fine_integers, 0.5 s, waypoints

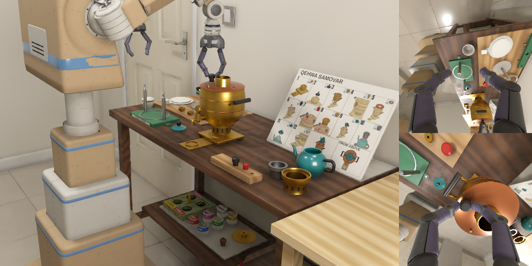R 467 -162 1022, 0 0 -100, 57 -82 0, 19, tips 0 -18 145, 0 18 146. L 428 340 1030, -2 -25 -97, 99 -12 1, 56, tips 0 37 146, 0 -36 147. Base. Camera -539 -1492 1392, 55 76 -34, 82 -58 1
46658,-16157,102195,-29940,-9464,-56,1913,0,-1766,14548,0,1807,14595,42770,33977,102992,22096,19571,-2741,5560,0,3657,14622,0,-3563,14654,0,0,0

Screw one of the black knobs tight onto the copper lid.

46692,-16171,102156,-30426,7898,-41,463,0,-690,14136,0,146,13967,42777,33971,102991,22100,19579,-2734,5635,0,3680,14625,0,-3532,14657,-3,-1,-2
